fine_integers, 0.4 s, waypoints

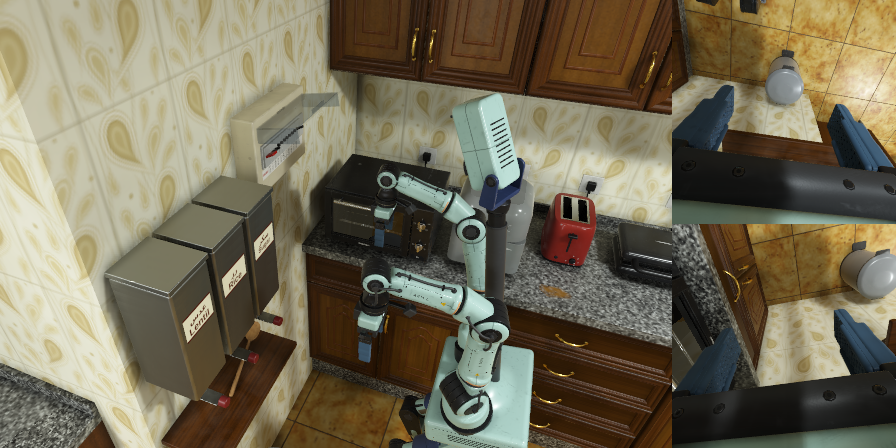R 286 -174 1182, 0 0 -100, 0 100 0, 94. L 181 282 1183, 0 0 -100, 0 100 0, 94. Camera -32 1081 2135, 30 -76 -58, -93 -37 1
28579,-17352,118227,1,31415,8,9400,18063,28165,118296,0,-31414,2,9400

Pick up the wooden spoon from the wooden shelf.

28664,-17315,119126,1,31415,8,9400,18148,28205,119191,0,-31414,2,9400
